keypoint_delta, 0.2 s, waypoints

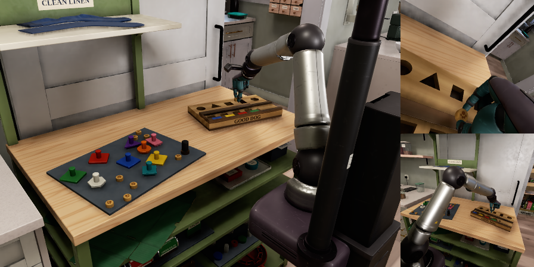R 173 535 1412, -1 100 5, -26 -5 97, 9, tips 15 30 124, 15 62 125, 7 45 63, -10 43 56, -22 42 51. Base. Camera 625, 1 45 89, 100 -2 0

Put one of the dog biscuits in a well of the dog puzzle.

R548501561498499508505500492t500506499i500495499m500499502r500499502l501499502
